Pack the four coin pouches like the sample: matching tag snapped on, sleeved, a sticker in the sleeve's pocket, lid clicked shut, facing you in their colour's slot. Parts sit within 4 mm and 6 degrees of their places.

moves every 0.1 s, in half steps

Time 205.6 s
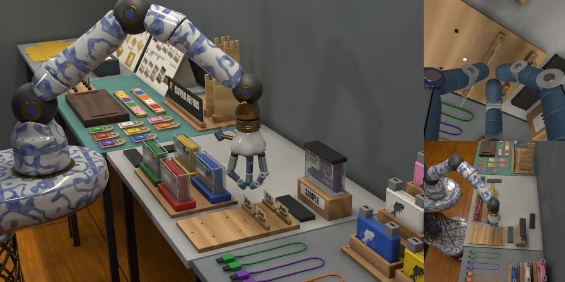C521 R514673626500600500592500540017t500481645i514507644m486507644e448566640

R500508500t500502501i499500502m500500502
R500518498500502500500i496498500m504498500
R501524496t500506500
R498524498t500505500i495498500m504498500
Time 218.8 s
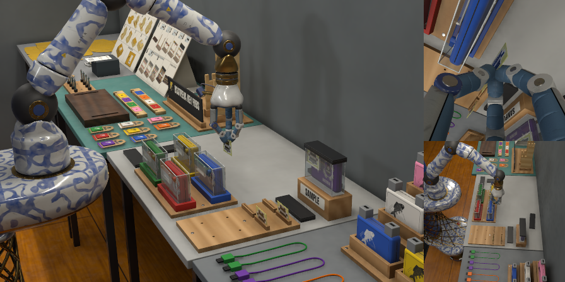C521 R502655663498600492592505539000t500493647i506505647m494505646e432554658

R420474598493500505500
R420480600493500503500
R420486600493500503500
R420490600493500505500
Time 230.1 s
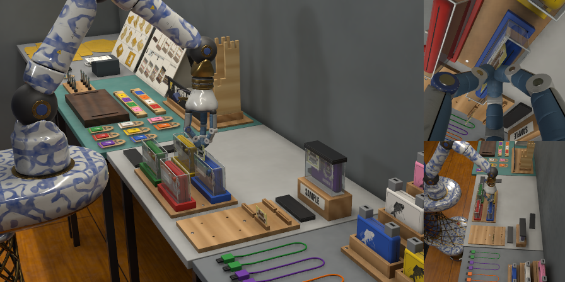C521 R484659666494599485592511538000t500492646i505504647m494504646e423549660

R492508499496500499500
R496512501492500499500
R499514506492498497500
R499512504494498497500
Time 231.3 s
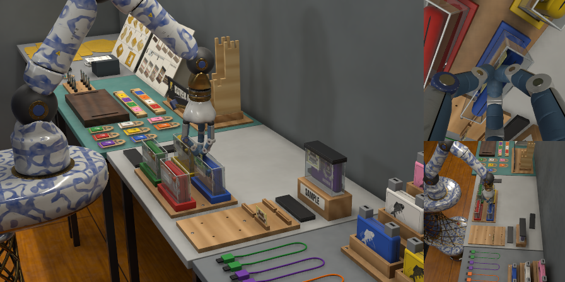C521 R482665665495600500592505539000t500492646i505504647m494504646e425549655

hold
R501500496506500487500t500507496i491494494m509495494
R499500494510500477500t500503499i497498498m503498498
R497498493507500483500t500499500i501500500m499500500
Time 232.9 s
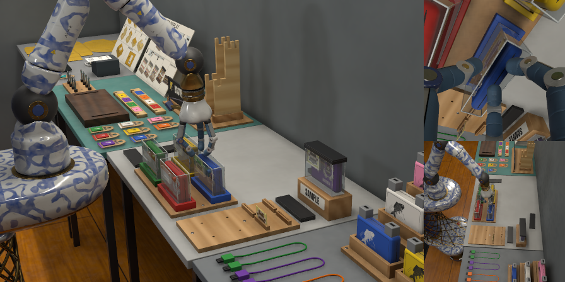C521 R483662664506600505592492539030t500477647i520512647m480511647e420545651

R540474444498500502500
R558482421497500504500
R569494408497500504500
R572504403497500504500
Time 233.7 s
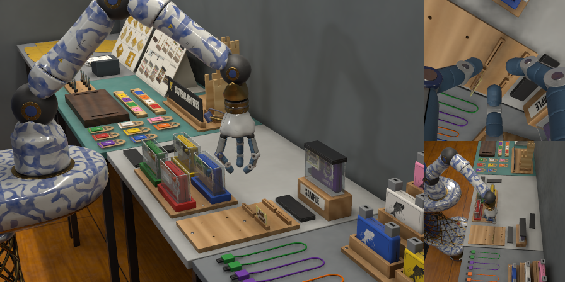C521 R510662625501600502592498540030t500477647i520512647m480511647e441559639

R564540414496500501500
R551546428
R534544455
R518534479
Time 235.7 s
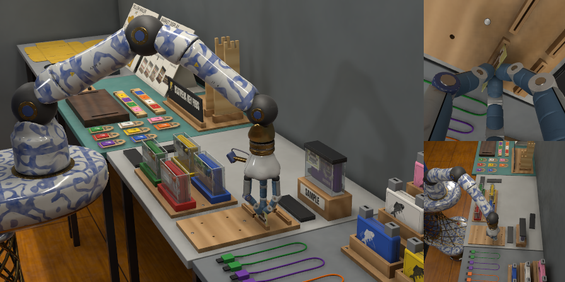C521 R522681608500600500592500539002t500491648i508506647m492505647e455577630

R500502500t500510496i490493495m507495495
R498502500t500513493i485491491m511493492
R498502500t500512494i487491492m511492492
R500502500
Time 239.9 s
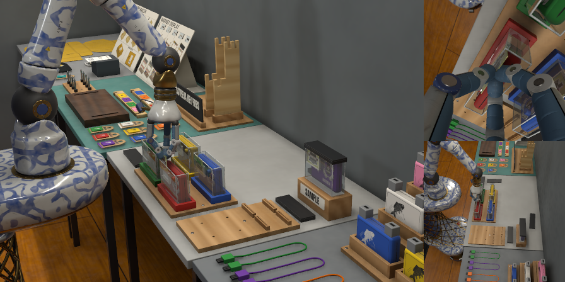C521 R459663657493598484592513538000t500493647i505505647m494505646e410541653

R502506488527502507500
R502508490520500499500
R501508496512500492500
R498504498
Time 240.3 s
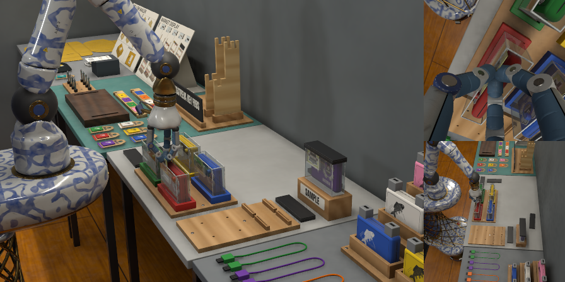C521 R459665656494600500592506539000t500493647i505505647m494505646e411541648

hold
hold
hold
R499500496506498489500t500509496i491493494m508494495
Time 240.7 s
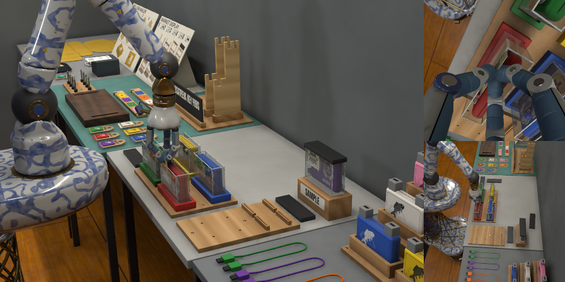C521 R459665656495600500592504539000t500493647i505505647m494505646e411540648

R499500492509498481500t500503498i497498498m503498498
R499496494506498487500t500499500i501500500m499500500
Rt500499500i501501500m499500500
Rt500499500i502501500m498501500
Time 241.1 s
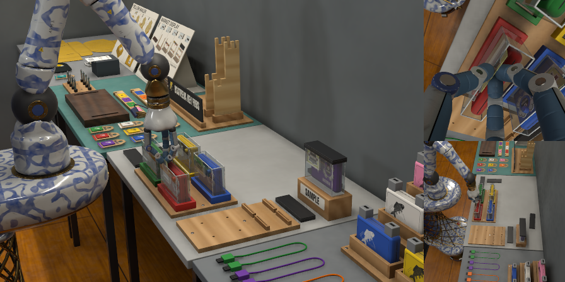C521 R459665655503600504591496540003t500491648i507506647m492506646e407539645

Rt500498500
Rt500494499i505502500m495503500
Rt500489499i510504500m490505500
Rt500488499i511505500m489505500
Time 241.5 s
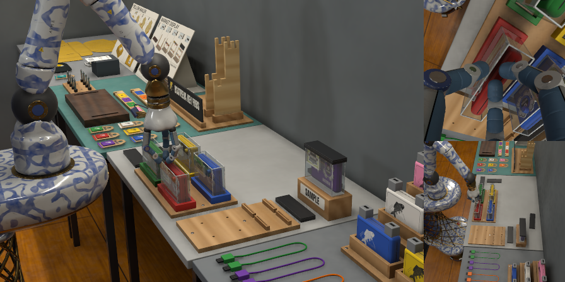C521 R459665655503600504591496540013t500485647i511508647m488508646e407539645

hold
hold
R498480512500496498500t500498500i504502500m497501500
R497462528500486498500t500493500i507504500m493504500
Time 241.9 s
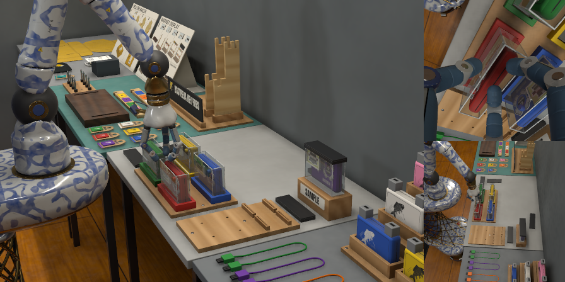C521 R459662657504600504590495543032t500476646i520512647m479512646e405538645

R493460562498468500500t500488500i511506500m489506500
R489466598498452500500t500484500i514508500m486508500
R487474620498444500500t500483500i516509500m485509500
R486484626496440499500t500487500i513507500m488507500
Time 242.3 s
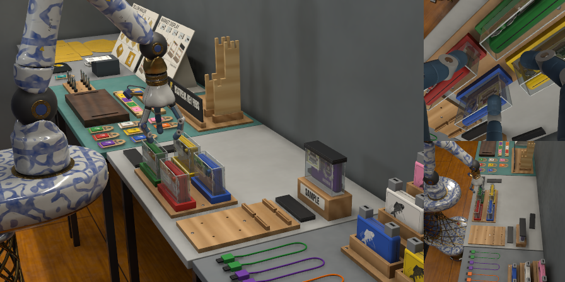C521 R456655679503600503568496573069t500457647i536521647m464521646e401537647

R486494627498436500500
R484500627498438500500
R484506627498438500500
R486514629500438502500
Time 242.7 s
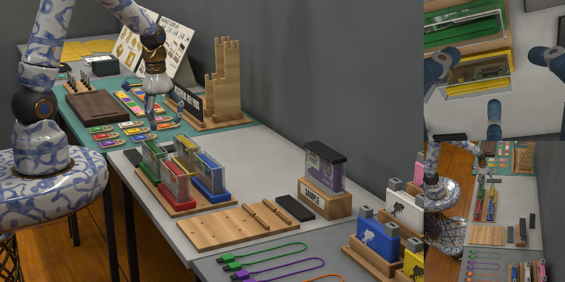C521 R453655707502600501526499596080t500452647i542524647m459524646e407541659

R486522626500438502500e535538569
R487530624500438500500e534544575
R485544619500442500500e536554575
R489560610500446500500e538562576
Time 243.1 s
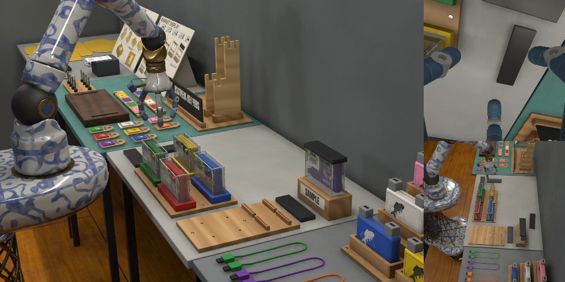C521 R450662731501600499486501599080t500452647i542524647m459524646e415552675

R492578592502454500500e536568573
R492588570502466500500
R495578540502480500500
R499560516502492500500
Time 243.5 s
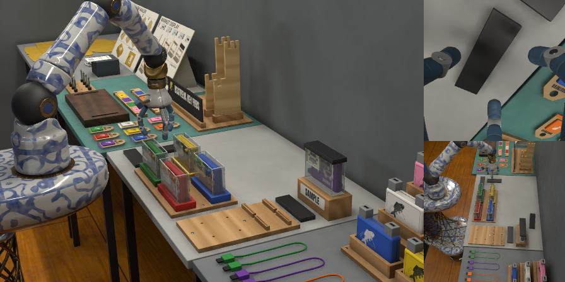C521 R448681748500600499459501591080t500452647i542524647m459524646e421566689

R502532502
hold
hold
hold
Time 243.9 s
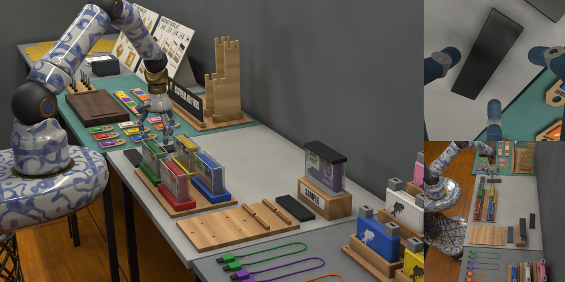C521 R448683748500600500459500591080t500452647i542524647m459524646e422568691

hold
hold
R511510504
R523520510
R517526507
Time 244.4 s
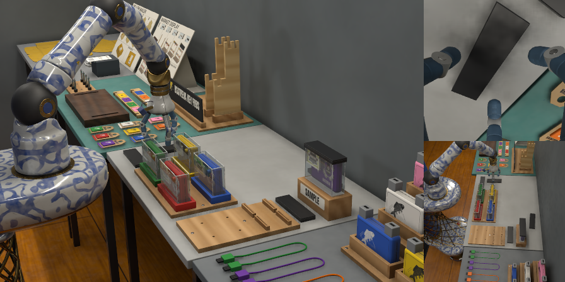C521 R451685749500600500459500591080t500452647i542524647m459524646e424571692

R506526501
R500524500
R500520500
R498516498
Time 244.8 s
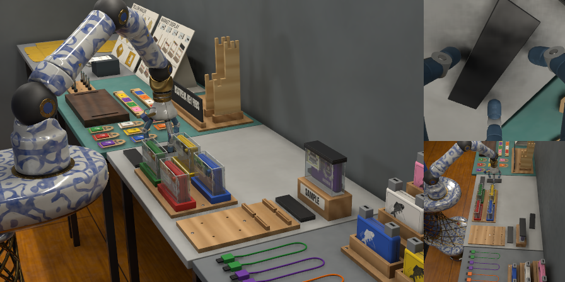C521 R451691749500600500459500591080t500452647i542524647m459524646e426574694

R496512497
hold
R498502500
hold
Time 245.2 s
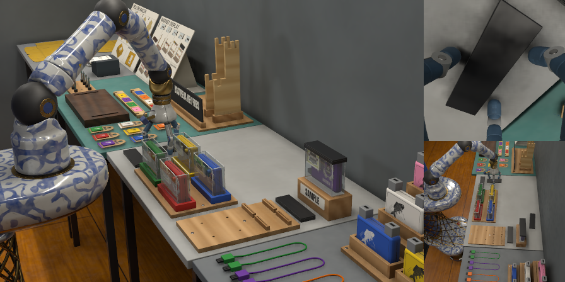C521 R451692749500600500459500591080t500452647i542524647m458524646e426575694

R500500500
Rt500503500i498499500m502499500
R502500500t500508500i493496500m507496500
Rt500512500i490494500m510494500
R504500499t500512500i489494500m510494500
Rt500512500i489494500m510494500
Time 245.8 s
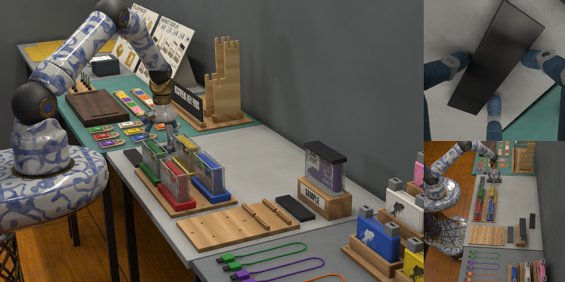C521 R451692749500600500459500591063t500462647i535520647m465520646e426575694

R504500501t500501500i499499500m501500500
R504498501t500508497i491494497m509494497
R502476498t500515494i483488492m517488493
R503448492502504498500t500521492i477485489m522485490
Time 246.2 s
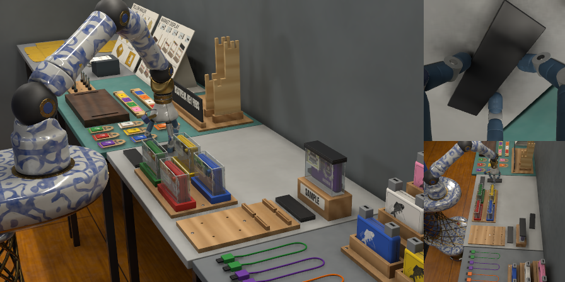C521 R452690749500600500459500591052t500464646i527518646m472518645e426574693

R508418477500520498500i483486492m517485492
R517400462498536498500t500523492i486486493m514487493
R524402445498552498500i493487496m508487496
R528416430501564496500i496486497m505487497
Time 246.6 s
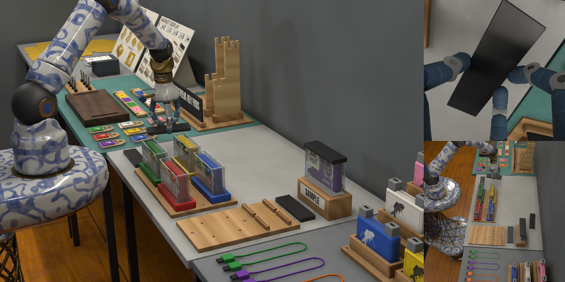C521 R455670741502600500484500599037t500464646i514517641m486517642e420560684

R531432424501570496500i493487496m507487496
R533448425501570496500
R533462425501570496500
R531470424501572494500
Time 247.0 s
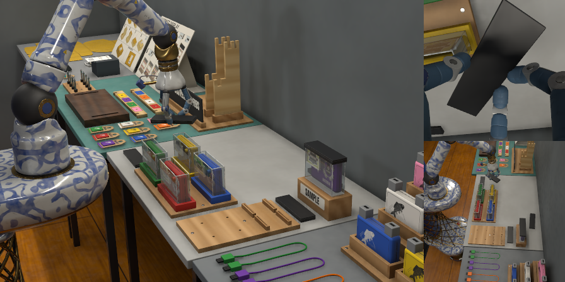C521 R463658724506600500537498593037t500464646i513517642m486517642e414550673

R531478424501572494500
R531486426501568494500
R531498428503566494500
R528510434505562495500
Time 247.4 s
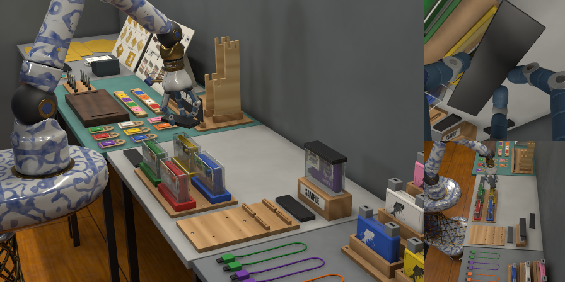C521 R469655709509600499575494566037t500464646i513517642m486517642e411546668

R521522451503546496500
R513528472500528498500
R504520487
R501506496500502500500
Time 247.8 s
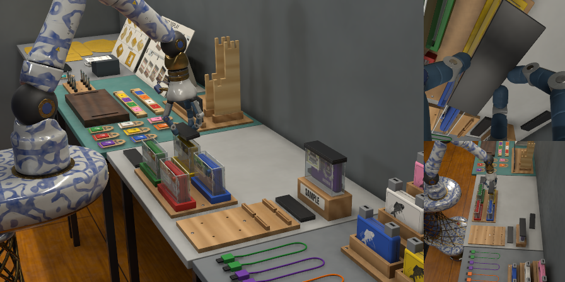C521 R473660700511599498592491539037t500464646i513517642m486517642e413547668

hold
hold
R497510504498500498500
R495520505499500496500
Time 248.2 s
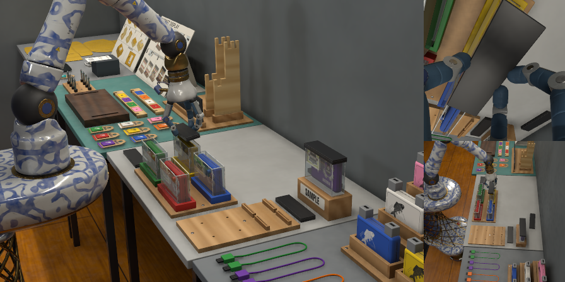C521 R473661700511599497592491539037t500464646i513517642m486517642e413547668

R497520504501500496500
R500514500
R507508497
R511504496500500502500
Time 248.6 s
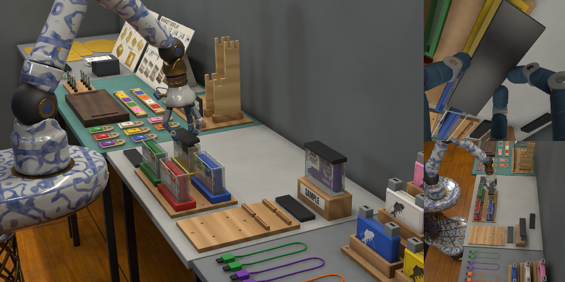C521 R473665700513599498591489539037t500464646i513517642m486517642e414548670

R511504498500500510500
R508506501499500518500
R506508501498500524500
R506508501500500522500
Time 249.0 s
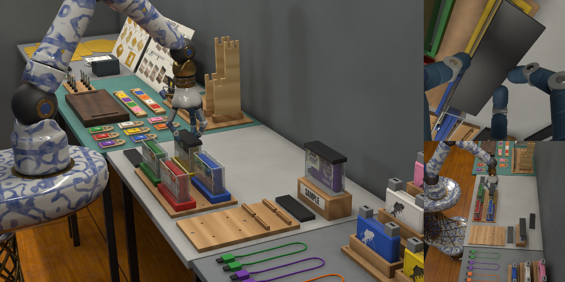C521 R475666700501600496592501539037t500464646i513517642m486517642e420552670

R504506499500500514500
R503504496
R502502498
R502504498
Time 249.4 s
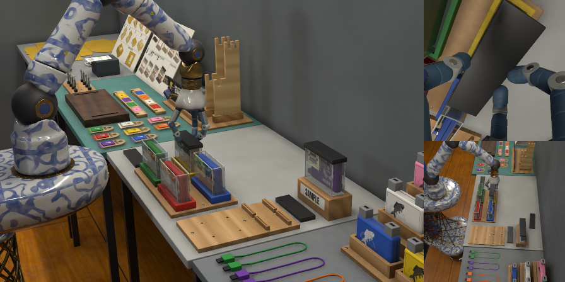C521 R475667700494600496592507539037t500464646i513517642m486517642e424554671

R502506498
R500510498
R500514498
R502518500
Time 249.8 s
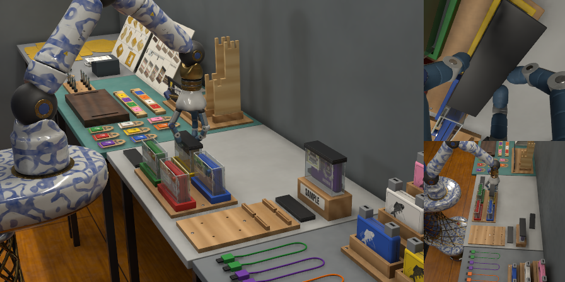C521 R475668700494600496592507539036t500464646i513516642m487516642e424554671

R502518500
hold
R502514498
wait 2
R502510500t500524493i495490497m505491497
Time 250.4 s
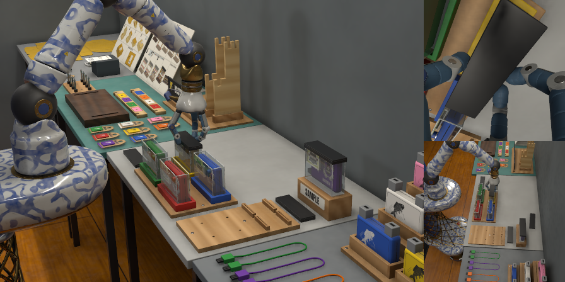C521 R475669700494600496592507539034t500463646i512515641m488515641e425555671

R502506500t500516496i502495500m498495500
R502502500t500501499i517503504m483503504
R502500500t500490500i527509505m473509505
Rt500488500i528510505m472510505
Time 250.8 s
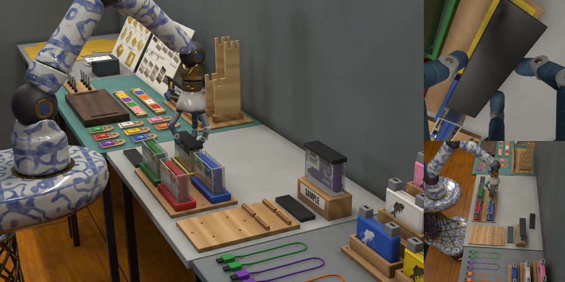C521 R476669700494600496592507539061t500458646i530521646m470521645e424555671

Rt500489500i520506502m480506502
R500498500t500496500i508502500m492502500
Rm498499500
Rt500501500
hold
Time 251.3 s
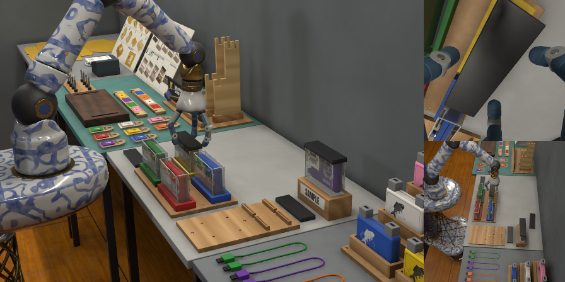C521 R476669700494600496592507539082t500451646i542524646m458524646e424554671

R500486498t500506500i495497500m505497500
R503464496t500511500i490494500m509495500
R520452479503500496500t500512500i490494500m511494500
R548450456505498493500t500512500i490494500m510494500
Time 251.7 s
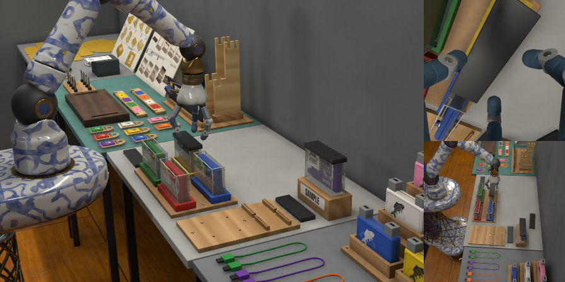C521 R477662698496600497592505539063t500461646i534520646m465520647e422552668

R572462433506498489500t500512500i490494500m511494500
R587482420507500485500t500512500i490494500m511494500
R592498416507500485500t500512500i490494500m511494500e527508470
R592506414507498485500t500512500i490494500m511494500
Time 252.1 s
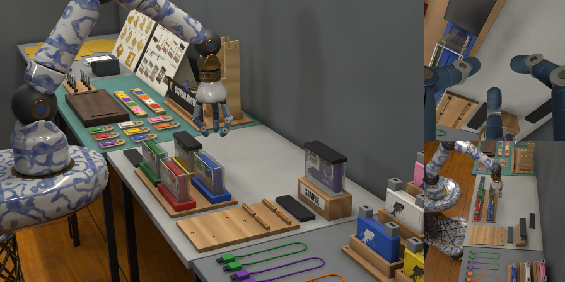C521 R496657681505600502591494540035t500476647i523513647m478513647e426551660

R592514414507498483500t500505500i491495500m505497500
R592518414507498483500t500504500i495497500m505497500
R592524414507498483500i499499499m502499499
R589528418507498483500t500509497i491495495m511494495
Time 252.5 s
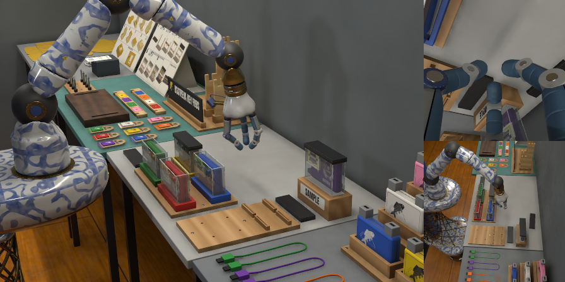C521 R517661662517598508589481541019t500483647i515509647m485509647e437557651

R589532418507500483500t500501500i498499500m502499500
R589538418507500483500t500506497i491495496m508495496
R585544421507498483500t500497501i503502502m496502502
R580550425507498485500t500497501i503502502
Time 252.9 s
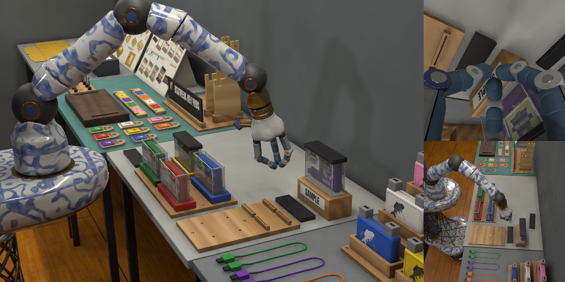C521 R537669644528595513586469541006t500488645i509505644m491505644e449568638

R565550440506500487500
R543546465504500490500m498501501
R521532485
R507514497
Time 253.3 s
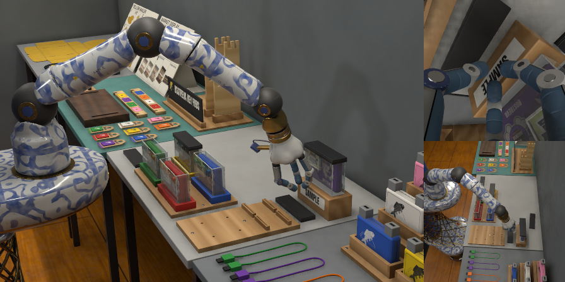C521 R547678635533593516584463540015t500484646i513508646m486508646e456579631

R500504500500500498500
hold
hold
R498518500
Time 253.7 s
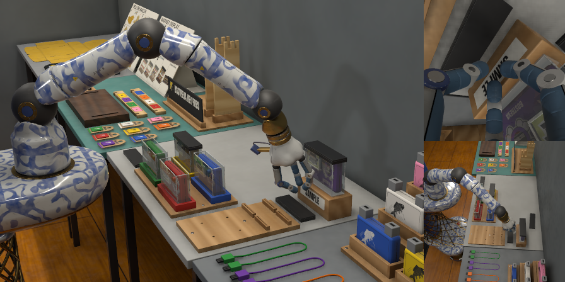C521 R547679635534593516583463540016t500484646i514508647m486508646e456579630

R496534499
R496536499502500500500
R498530502
R500522500
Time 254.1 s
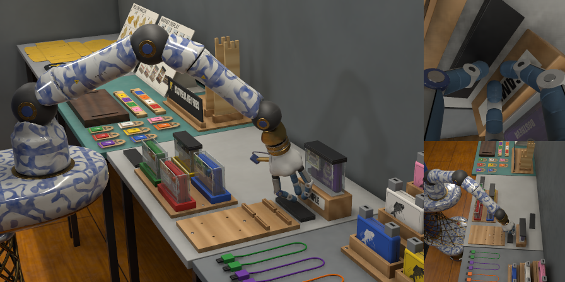C521 R547686634534593516584462540016t500484646i514508647m486508646e458583629

R497516504
R490508521
R483502540
R479500553t500498501
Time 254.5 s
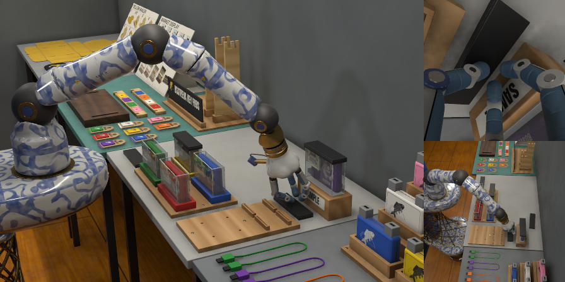C521 R545688639534593517584462540015t500486646i514508647m486508646e458582631

R476500559
R474500558
R473500560t500497502
R475502561
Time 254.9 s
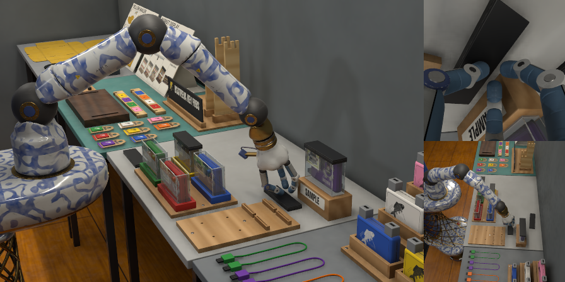C521 R539688652534593516583462540015t500485646i514508647m486508646e456578639

R475502561
R475502561
R476502559t500496501
R477502553t500496502
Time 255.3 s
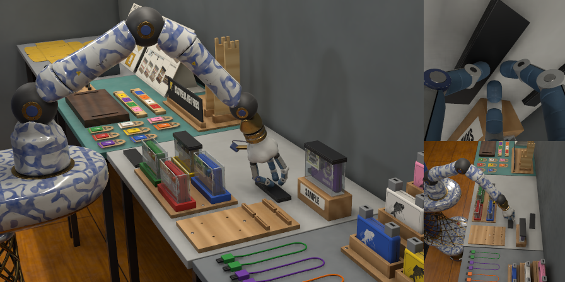C521 R534688665534593516583462540015t500486646i514508647m486508646e453575647

R482502544t500495502
R490502525
R496502510
hold
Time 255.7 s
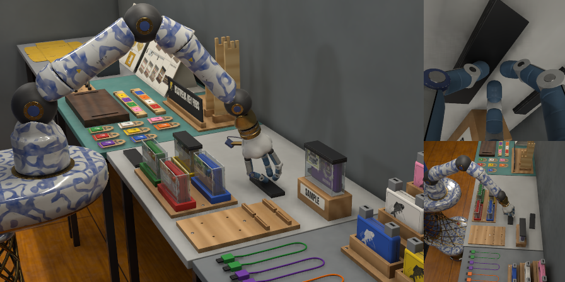C521 R531688671534593516584462540015t500485646i514508647m486508646e452574651

hold
Rt500495502
hold
R500498500t500490501i504502500m496502500
R500484500500500502500t500483501i509505500m491505500
R502476500497500506500t500477500i513507500m487508500
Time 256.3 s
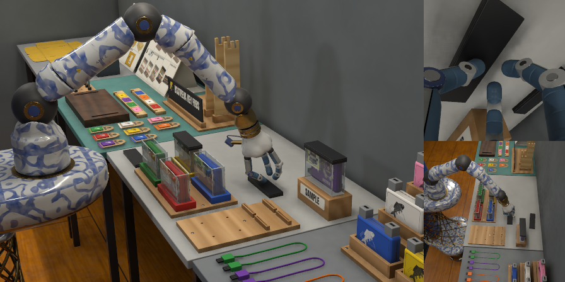C521 R531687672533593516584463540026t500476647i517510646m483510646e451573651

R503476505493502515500t500483499i515509500m485509500
R501484508487504528500t500488499i516509500m484509500e504526549
R500488510483504538500t500490499i516509500m484509500e515550553
R500492510483504538500t500493500
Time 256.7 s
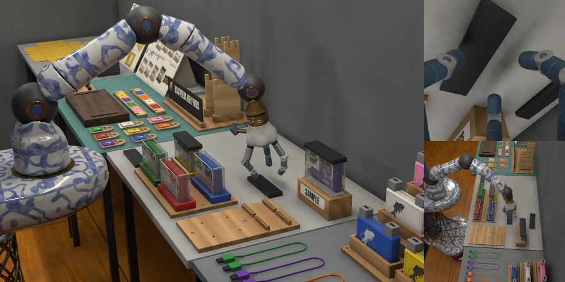C521 R530683673519598510589479540063t500458647i533519647m467519647e452578660

R499498508485504528500
R497502506491502517500i503502500
R500502502497500508500
hold
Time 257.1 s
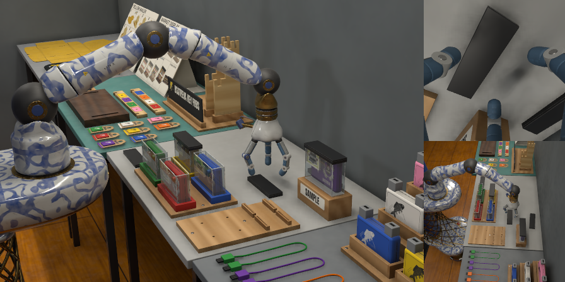C521 R530683674500600500592500540079t500452647i541524647m459524646e456587663

hold
hold
R502510486
R502520476
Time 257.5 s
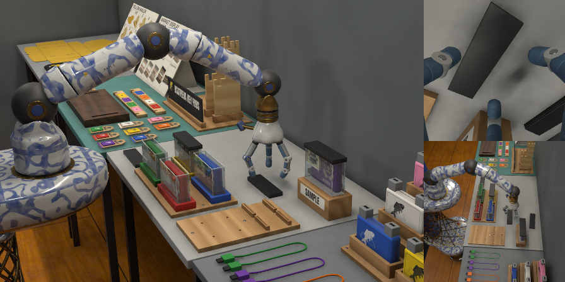C521 R530684673501600500592499540080t500452647i542524647m459524646e456588662

R499526482500502502500
R497526491
R498522498
R500518498
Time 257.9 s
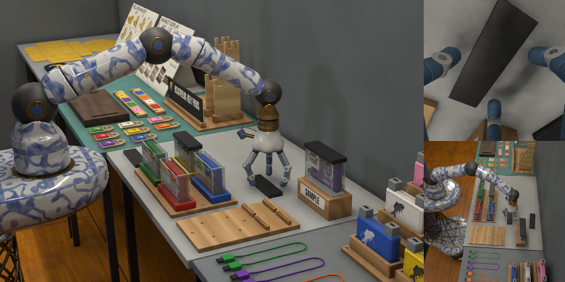C521 R530690670500600500592500539080t500452647i542524647m459524646e458590662

R501516496
R501514496
R500508498
hold
